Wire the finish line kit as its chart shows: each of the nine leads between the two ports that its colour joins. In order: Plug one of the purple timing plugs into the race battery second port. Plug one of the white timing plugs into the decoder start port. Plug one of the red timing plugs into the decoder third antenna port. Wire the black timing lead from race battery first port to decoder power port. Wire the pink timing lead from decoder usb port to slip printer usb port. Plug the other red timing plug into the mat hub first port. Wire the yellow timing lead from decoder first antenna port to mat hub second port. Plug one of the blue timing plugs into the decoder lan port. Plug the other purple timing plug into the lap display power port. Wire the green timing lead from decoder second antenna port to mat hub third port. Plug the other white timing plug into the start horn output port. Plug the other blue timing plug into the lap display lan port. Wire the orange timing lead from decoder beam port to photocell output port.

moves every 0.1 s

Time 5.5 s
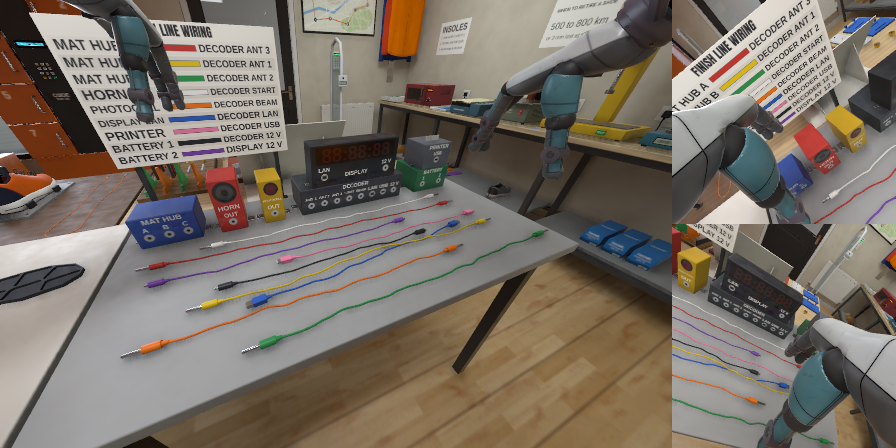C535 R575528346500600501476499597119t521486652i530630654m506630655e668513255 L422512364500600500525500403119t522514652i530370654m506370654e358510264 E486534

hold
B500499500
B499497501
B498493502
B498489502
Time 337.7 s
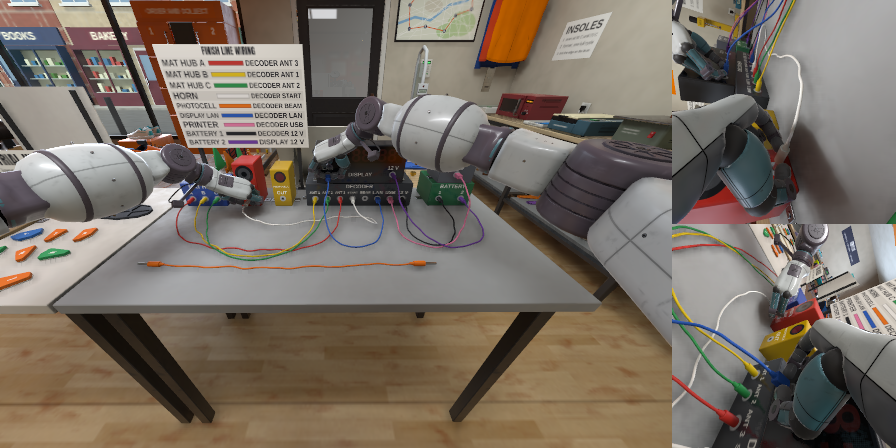C533 R494568432493587548400491502005t528540633i527575636m509556578e593532321 L421592430499576565400500497007t524461633i527422635m509446592e360537292 E500533

R500502495497500500500t500496500i500503500 L501500490483496498500
R500504487492501498500i500503499 L501500489481496497500
R500504484488501497500m500500502 L500501492481495497500e514490513
R499502488487501497500t498501500i500502499m500499507 L499501497481495497500e520489518
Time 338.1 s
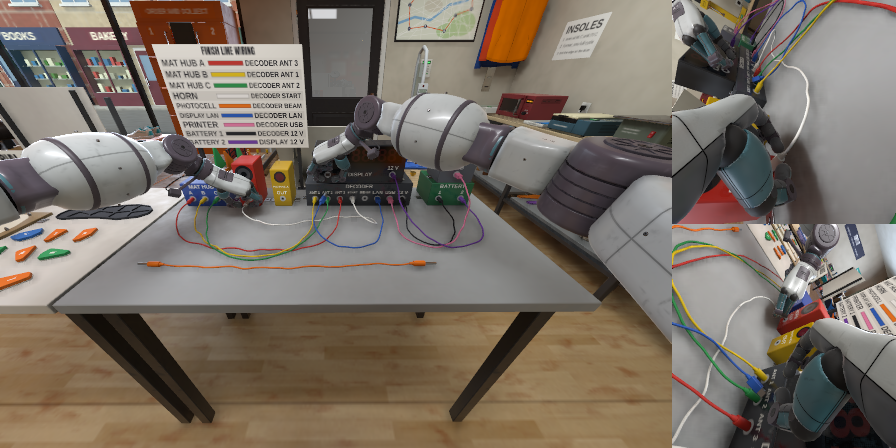C533 R494569427496592540400494503010t528537633i527578636m509556579e592531321 L421593425499590543400503491007t524461633i526422635m509446592e364534296 E500533

R499500494489500497500t497502500m500498509 L500499500485496498500
Ri499500500m500498509 L501500501492498499500
Rm500500507
R500500499
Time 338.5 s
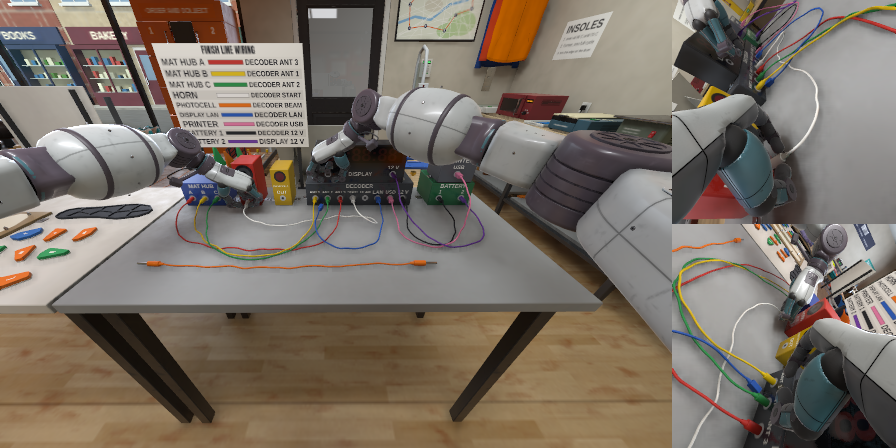C533 R494569425498595531400497504007t525539633i526578635m509554590e589529322 L421593424500595531401504487007t524461633i526422635m509446592e369532300 E500533

Rm500501503
hold
Ri500498500 Lt500498500i500501500
R499500500500501500500t499504500i500495500 Lt500495500i500504500
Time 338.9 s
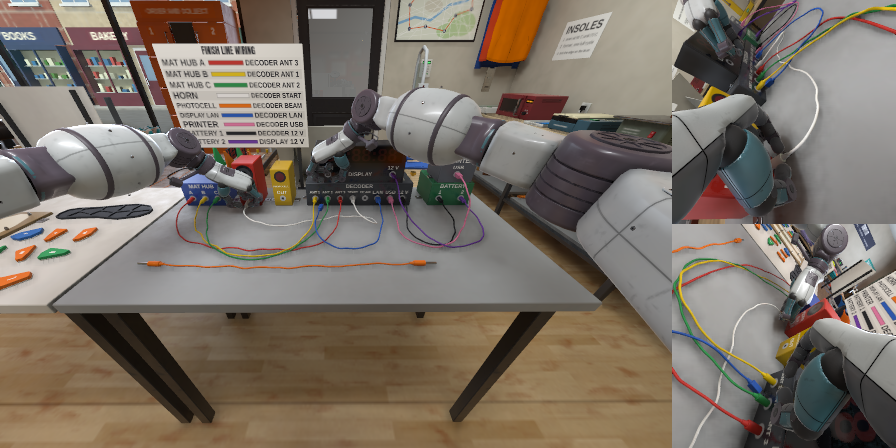C533 R494569425498595531400497504007t525539633i526578635m509555592e589529323 L421593424499595531401504487007t524461633i526422635m509446592e369532300 E500533

L500500499500500501500
Ri501495500 Li501505500
Rt500503501i501495500 Lt500498500i501505500
R500500501i501495500 L499500501t500498500i501505500
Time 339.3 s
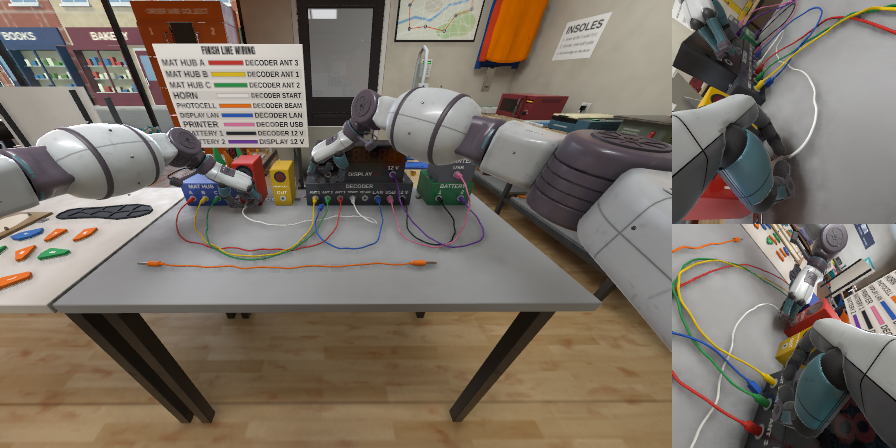C533 R494569425498595531400497505000t524543633i527572636m509555593e589529323 L421593424499595531401503487000t524457633i527427635m509446592e369531300 E500533

Rt500503500i500495500e499496500 Lt500502500i500501500
R500500502t500504500i500495500 L500500502t501495497i501506496m500500498
R500499503t500505500 L500500503t501488494i502512493m500501496
R500500504t500504500 L500501505t502484492i503516491
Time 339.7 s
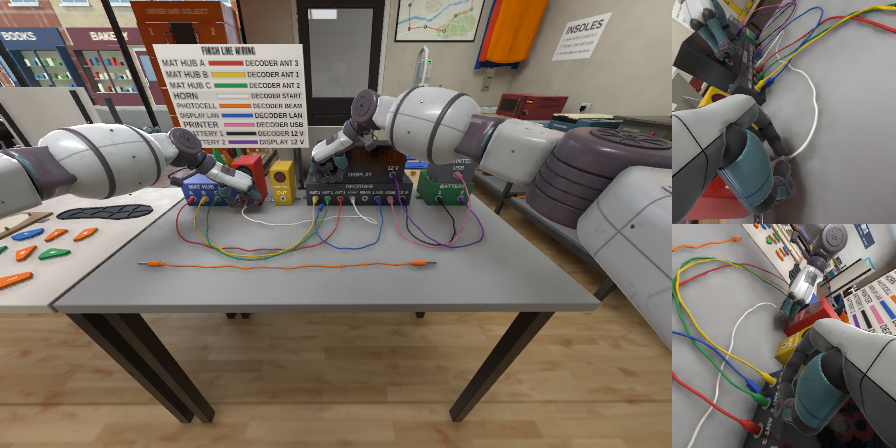C533 R494569426498595531400497505000t524547634i528566636m509555593e588528323 L421593425499595531401503487000t525457633i527428635m509446591e370532301 E500533

R500501505t500505500 L499500507m500500496
R500501505t501504497i501495497m500500499 L499500509t502483492i503517491m500500496
R500502505t501502498i501497498m500499496 L499500511m500500496
R500501506 L500500511i503517489m500500496
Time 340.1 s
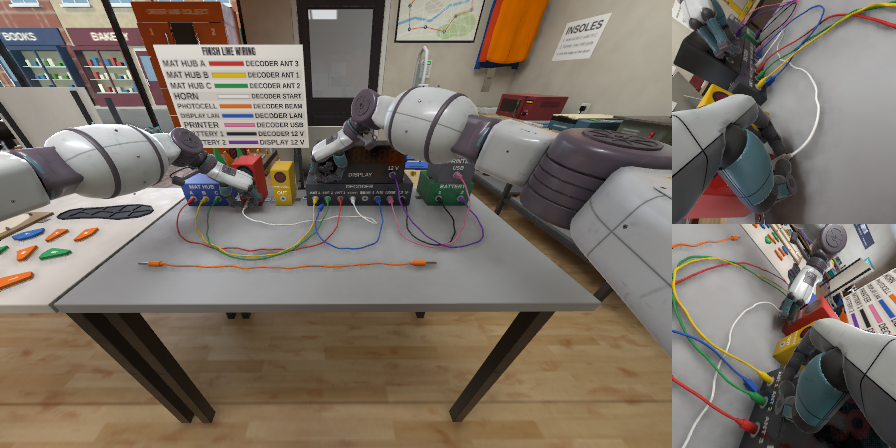C533 R494569428498595531400497505000t524549633i528565635m509554591e586529324 L421593426499595530401503487000t527456632i527428636m509446585e372532303 E500533

R500502506m500500496 L500500512i504517489m500500496
R500502506t500502499i500498499m500500497 L499501513
R500502506m500500497 L499501513m500499497
Rm500500498 L499501511
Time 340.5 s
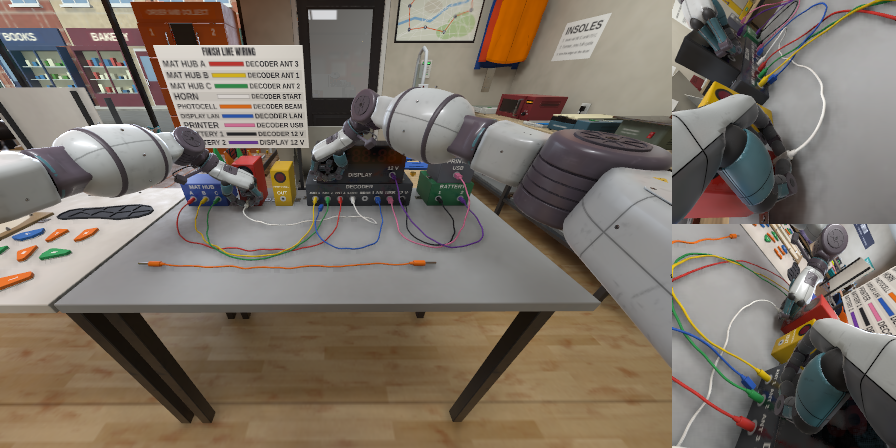C533 R494569430498595531400497504000t524549633i528565635m509554586e584529325 L422593429499595530401503488000t527456632i527428636m509446581e374533305 E500533

Rt500501499
R500502503i500499499 Lm500499498
hold
R499502500 L499501504
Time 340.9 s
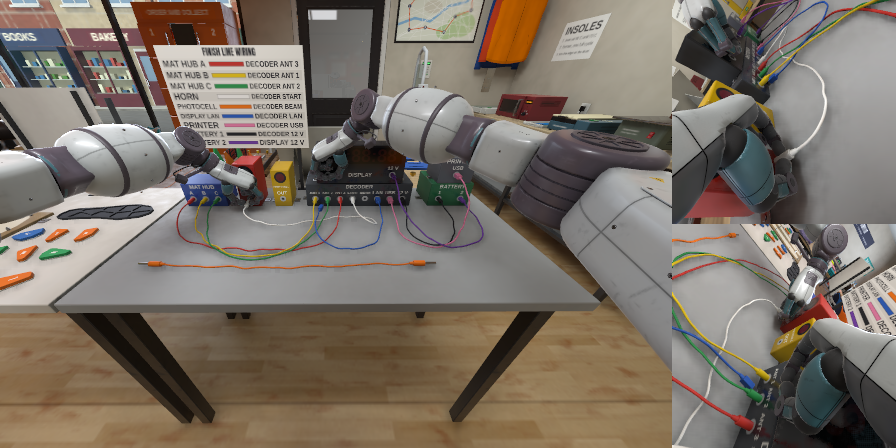C533 R494569430498595531400497505000t524548633i528565635m509554585e584529325 L422593429499595531401503487000t527455632i527428636m509444579e375533306 E500533

R499502496 L499501500
L499501500
hold
R500500500
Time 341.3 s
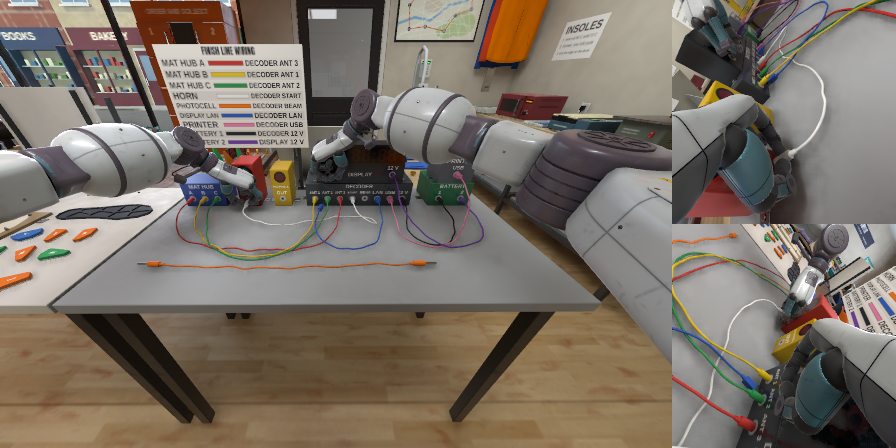C533 R494569429498595531400497505000t524548633i528565635m509554585e585529324 L421592429499595531401503487000t527455632i527428636m509444578e374533304 E500533

hold
Lt500488495i503513493
Rt500499500i500502500m500500502 Lt500496499i501505498
Rt500495500i499507500m500499504 L500501500t500501500i499500500
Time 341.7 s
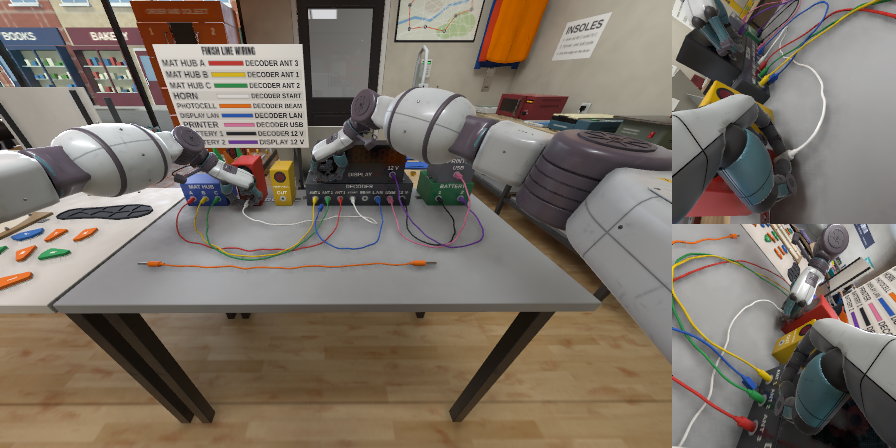C533 R494569428498595531400497505000t524548633i528566635m509554586e585529324 L421592429499595531401503487000t527455632i528428636m509444578e374533304 E500533

Rt500493500i499510500m500498505 Li499499500
Rm500499504 Lt500501500
Rm500500503 Lt500501500i500499500
R500500499m500502502
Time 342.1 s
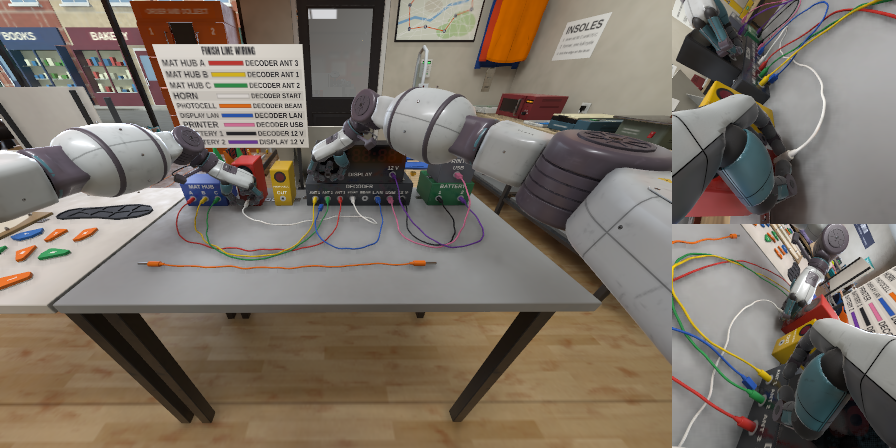C533 R494569428498595531400497505003t524541633i527576635m509553592e585529324 L421592428499595531401503487002t526457632i527426636m509444578e374533304 E500533

Lt500501500
R500498499i500499500 L500499500
R500494499 L500495499i500500499
R500489498t500498500i499502500 L500489498t501501500i500499499
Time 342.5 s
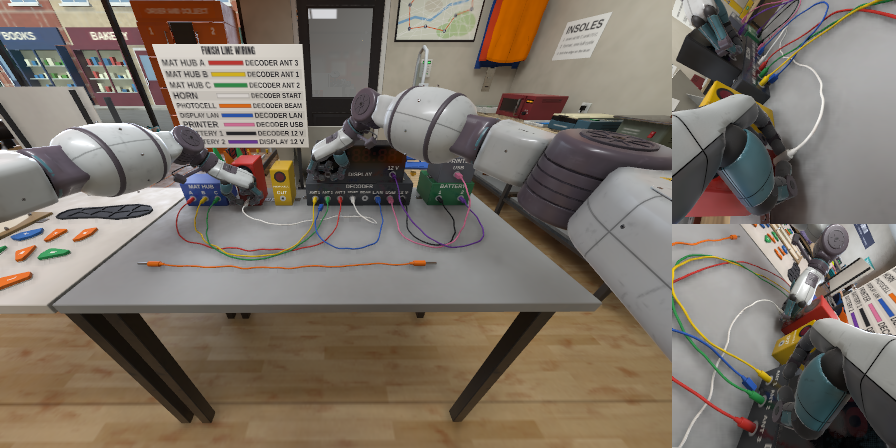C533 R494568428498595531400497505003t524541633i527575635m509554593e586529323 L421592428499595531401503487003t526458632i527426636m509444578e373533304 E500533

R500484498502501501500e506490497 L500483498502500500500t500503500i499497499
R500479499505503501500i500502500 L500479498505500500500t499502500m500501505e491489492
R501476498509504500500 L500477497509499500500t498501501i500498500m500502509e484488486
R500476495512505500500 L500475495512499499500m500501511e478492480
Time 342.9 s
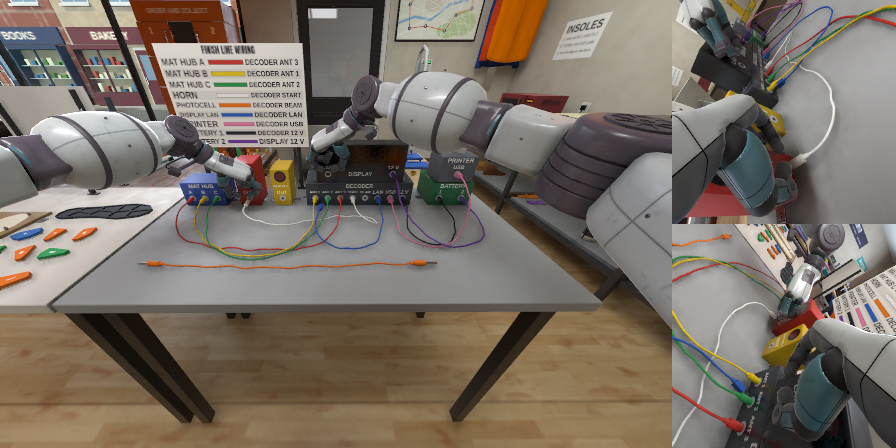C533 R494560427499593537400496508006t524539633i526577635m509554593e590523321 L421583428498593537401504487006t526460632i526423635m509446583e369528300 E500533

R500478492513506501500 L499478493513499499500t499501501e476496478
R500480492513506501500 L500479492513500500500m500499505e477495476
R500488495508504501500 L501488494508500500500
R500496498 Lm500500502
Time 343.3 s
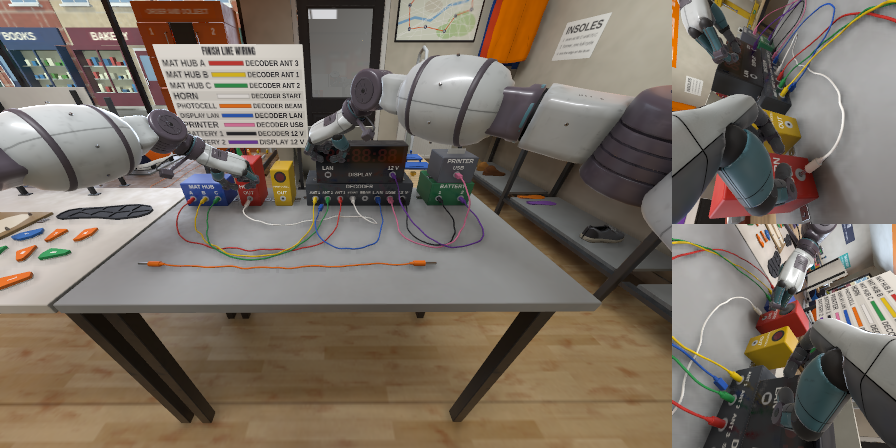C533 R494552426502585552401493515006t524539633i527577635m509554593e598516318 L421575426498585552401506486007t525461633i526423635m509446591e361527292 E500533

hold
hold
hold
hold
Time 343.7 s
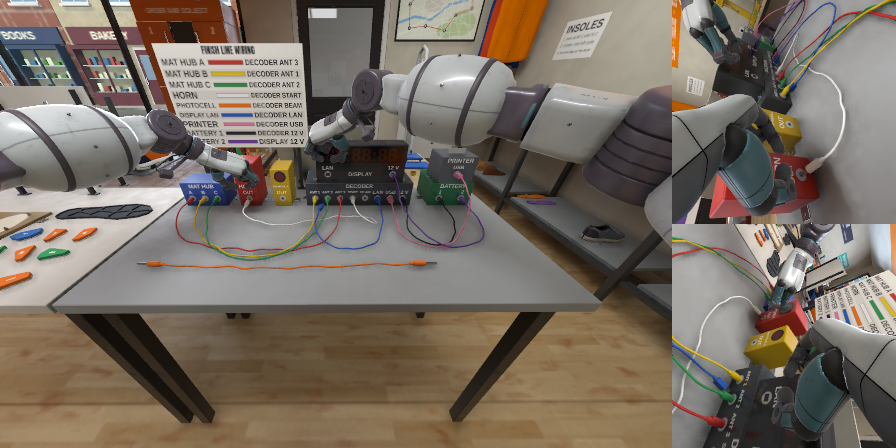C533 R494552425502585552401493515006t524539633i527577635m509554593e599516317 L421575426498585552401506486007t525461633i526423635m509446592e361527292 E500533

R500498498 L500498499501500500500
R500498499 L500499499
hold
hold
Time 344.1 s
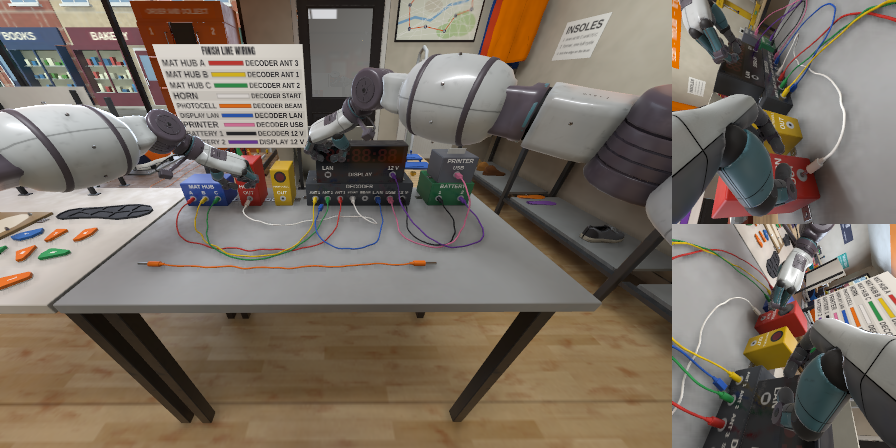C533 R494551425502585552401493515006t524539633i527577635m509554593e599516317 L421575425498585553401506486007t525461633i526423635m509446592e360527291 E500533

hold
L500506497495501500500
L500512495490501500500
L501519495486501500500
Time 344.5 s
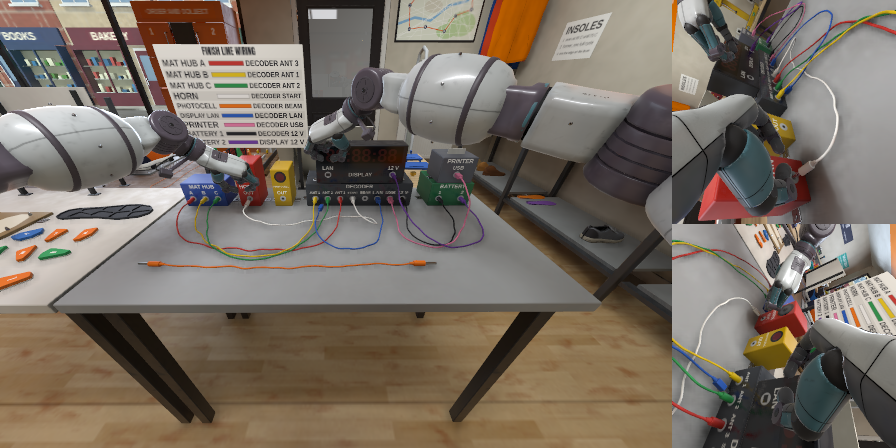C533 R494551425502585552401493515006t524539633i527577635m509554593e599516317 L422578424499589545401505487007t525461633i526423635m509446592e362527293 E500533

R500501500 L501523495485500500500
L501527496488500500500e513504513
L499527498492500500500
L500522499
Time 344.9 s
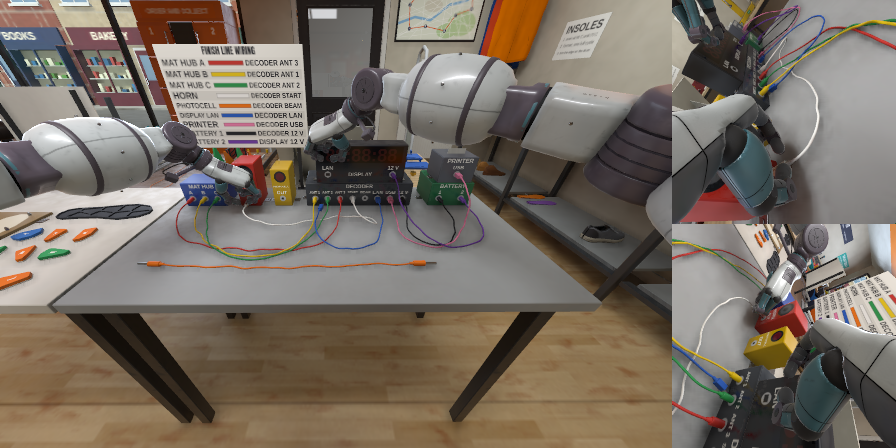C533 R494552425502585552401493515006t524539633i527577635m509554593e599516317 L422589422499595531401504487007t525461633i526422635m509446592e367529298 E500533

L500518499
L500510499
hold
L500499500
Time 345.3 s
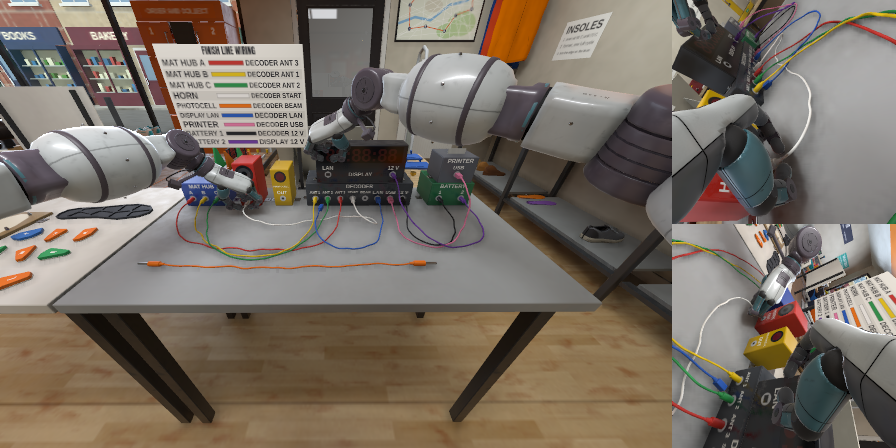C533 R494552425502585552401493515006t524539633i527577635m509554593e599516317 L422593422499595530401504487007t525461633i526422635m509446592e367532299 E500533

hold
hold
hold
L500501501
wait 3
Lt499497500i500504500
